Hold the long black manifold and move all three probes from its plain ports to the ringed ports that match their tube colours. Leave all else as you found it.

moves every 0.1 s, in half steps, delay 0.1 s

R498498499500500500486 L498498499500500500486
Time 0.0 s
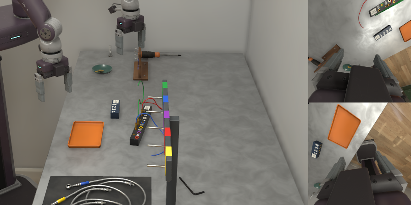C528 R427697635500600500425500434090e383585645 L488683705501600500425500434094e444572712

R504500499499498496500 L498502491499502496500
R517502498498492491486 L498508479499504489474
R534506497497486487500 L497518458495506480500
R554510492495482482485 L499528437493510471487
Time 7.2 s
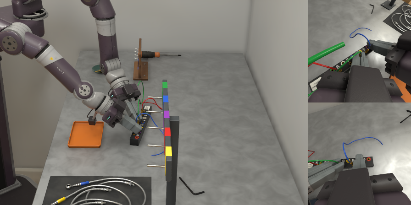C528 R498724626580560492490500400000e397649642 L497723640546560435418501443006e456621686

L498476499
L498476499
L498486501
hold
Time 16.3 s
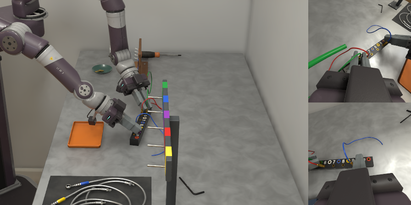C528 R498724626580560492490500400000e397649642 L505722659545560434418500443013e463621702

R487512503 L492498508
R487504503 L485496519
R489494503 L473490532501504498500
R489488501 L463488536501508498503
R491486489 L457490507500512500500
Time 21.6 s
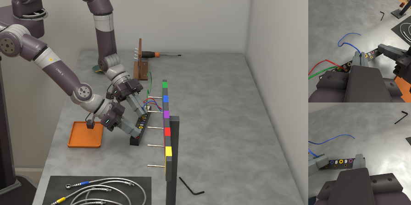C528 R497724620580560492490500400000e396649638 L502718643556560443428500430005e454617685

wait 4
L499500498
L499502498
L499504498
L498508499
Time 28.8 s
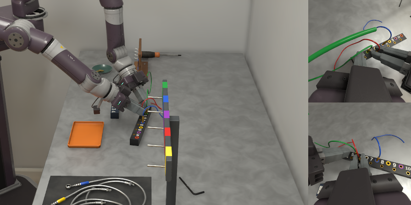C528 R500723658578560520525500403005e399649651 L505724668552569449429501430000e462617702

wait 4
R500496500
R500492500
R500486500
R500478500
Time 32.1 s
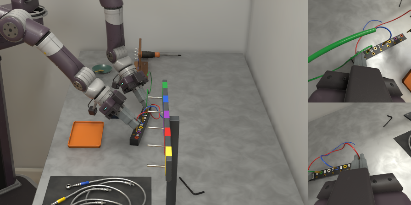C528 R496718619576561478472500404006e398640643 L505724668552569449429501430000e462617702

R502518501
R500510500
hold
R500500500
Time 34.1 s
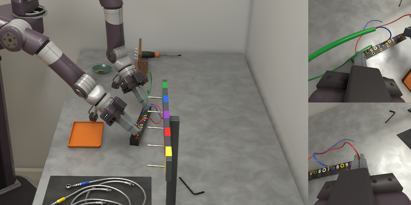C528 R497722619576561479473500404006e397647643 L505724668552569449429501430000e462617702

R498526499e495528503
R498528499501500504500e491534502
R496530501e489534501
R495530503e494524500
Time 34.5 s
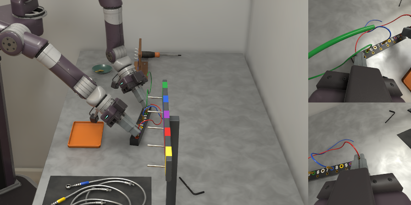C528 R498723619576561478473500404006e396652643 L505724669552569449429501430000e462618702

R493528502e496514501
Re498508499
R493524502
R495518503
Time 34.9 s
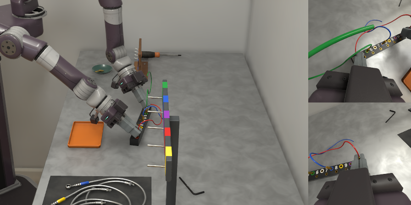C528 R498723619577561478473500404006e396653643 L505724669552569449429501430000e462617702

R493510502
R493504502501500502500
R495498503
R495496503
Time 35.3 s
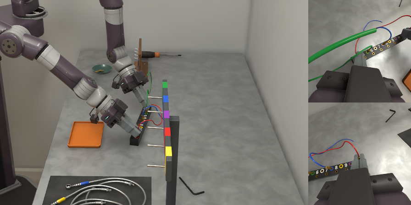C528 R498723619576561478473500404006e395652643 L506724668552569449429501430000e462617702

hold
hold
hold
R500502500
R502504501500498500510
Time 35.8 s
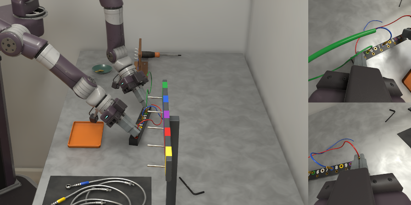C528 R497723619576562478473500404006e396651643 L505724668552569449429501430000e462617702

R502504501500500500507
hold
hold
hold
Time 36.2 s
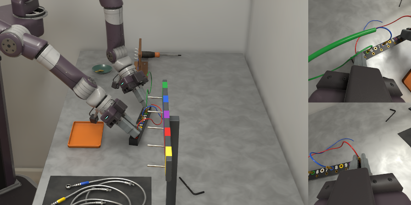C528 R497723619576562478473500404013e396651643 L505724668552569449429501430000e462617702

L491524502
hold
R500500500
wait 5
Re496506499
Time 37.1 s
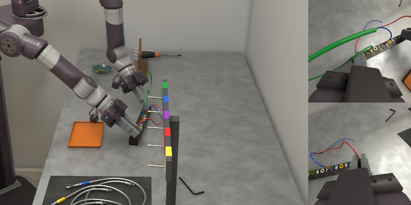C528 R497723619576561478473500404013e396651643 L505724668552568449429501430000e462617702

hold
hold
hold
R502498499503500505500e503498497
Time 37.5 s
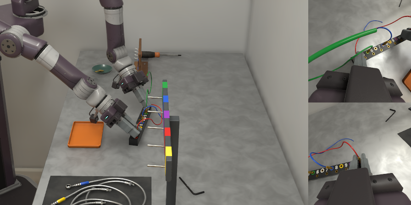C528 R497723619576562478473500404013e395652643 L505724668552568449429501430000e462617702

R501494496504500509500
R500490494503502513500
R501490498503502511500e507486498
R499500504504500507500e500502500
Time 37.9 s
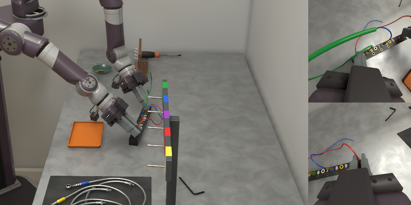C528 R497722618572566478472499404013e397649643 L505724669552568449429501430000e462617702

R501500504503498503500
hold
R500500500500500500487
hold
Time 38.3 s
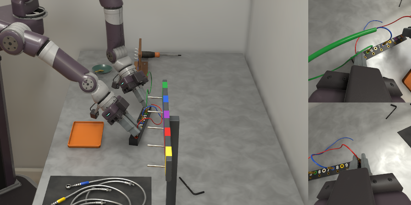C528 R497722619570568480472501404011e397649643 L505724669552568449429501430000e462617702

hold
hold
hold
hold
R501500496497500495500
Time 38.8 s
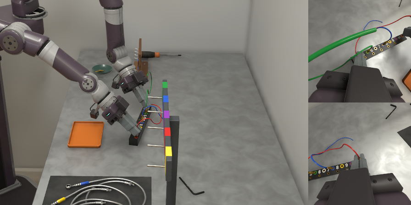C528 R497722619570568480472501404006e397649643 L505724668552568449429501430000e462617702

R500500500496500491500
R498502501497500489500
R496502501497500489500
R496504501500500492500e483518502
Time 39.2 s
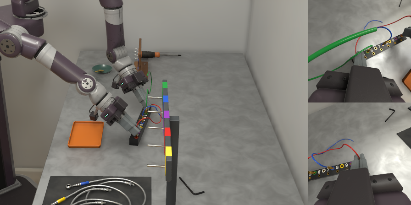C528 R497721619576562478472500404006e393654644 L505724668552568449429501430000e462617702

R498506499501500498500e494504498
Re501498498
hold
hold
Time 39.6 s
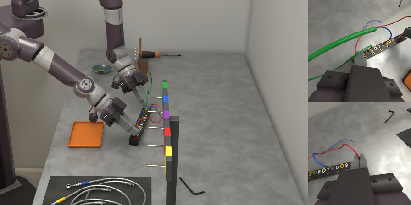C528 R497722619577561478472501404006e393655644 L505724669552568449429501430000e462617702

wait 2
R498510501
R498512501
R498514501
R496514501501500504500
hold
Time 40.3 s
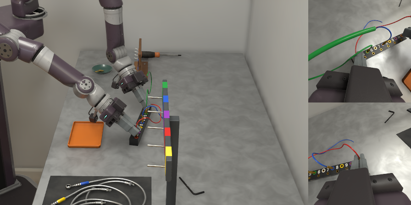C528 R497722619577560478472501404006e392656644 L505724669552568449429501430000e462617702

hold
hold
R496518501
R496522501
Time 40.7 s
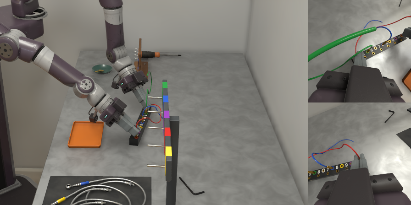C528 R497722619577560478472500404006e393656644 L505724669552568449429501430000e462617702

R494526500
R493528502502500507500
R494526500
R493522502
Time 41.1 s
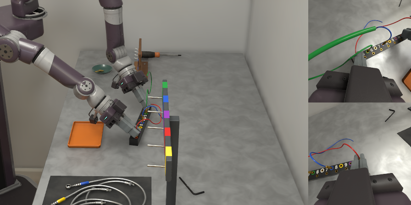C528 R497723619576561478472501404006e393656644 L505724669552569449429501430000e462617702

hold
hold
hold
R496516501501500502500
R498508499
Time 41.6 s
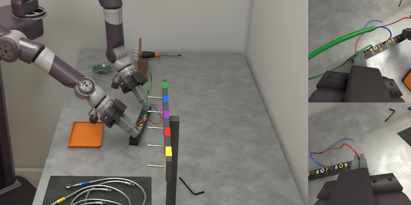C528 R497723619576561478472501404006e393657644 L505724669552569449429501430000e462617702

R500502500499500502500
R502496501500500500500
hold
hold
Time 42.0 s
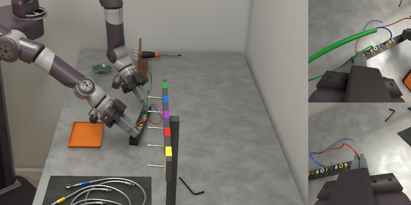C528 R497723619576561478472501404006e393656644 L505724668552568449429501430000e462617702

hold
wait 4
R502494501
R502492501
R502494501
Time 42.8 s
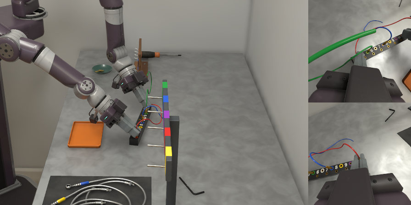C528 R497723619576561478472501404006e393655644 L505724668552568449429501430000e462617702

hold
hold
R502500501
R500504500500500500510
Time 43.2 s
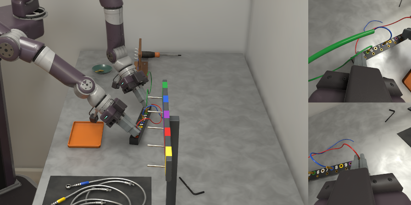C528 R497723619576561478472501404006e393655644 L505724668552568449429501430000e462617702

R500502500500500500507
hold
hold
R500504500
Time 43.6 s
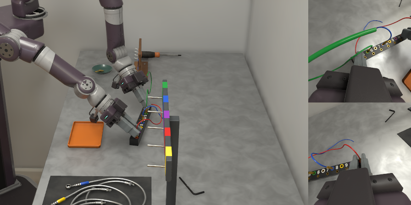C528 R497723619576561478472501404013e393655644 L505724669552568449429501430000e462617702

hold
hold
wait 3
R501502498
R501504498
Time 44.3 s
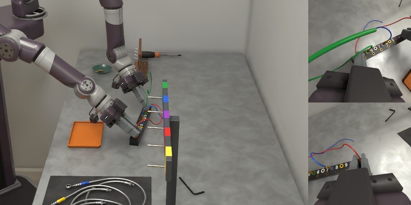C528 R497723619576561478472501404013e393656644 L505724669552568449429501430000e462617702

hold
hold
R491496502499500502500 L492514500
R478488506501500504512 L491506502
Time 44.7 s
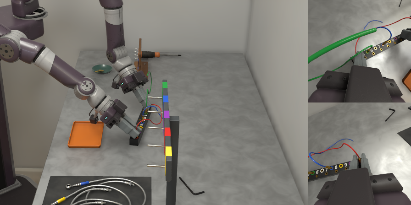C528 R496723619576562478472500404013e393656644 L505724669551569449429501430000e462617702

R459468512504500509500 L493494502
R444448516505500514530 L488482505501500502510
R433432519505500514500 L477470516502500501506
R431430518503500513506 L465462530503500503517
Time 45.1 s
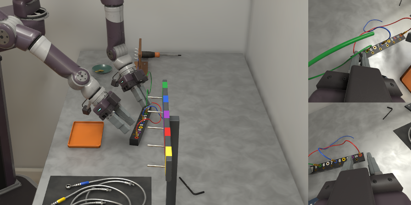C528 R487714622571567480472501404044e388638645 L503721670550571450429501430003e461613703

R446446514503498511500 L456450538508500508500
R468468510502500509500 L453438543511500511540
R484488504 L456438540511500511522
L463444536509500511500
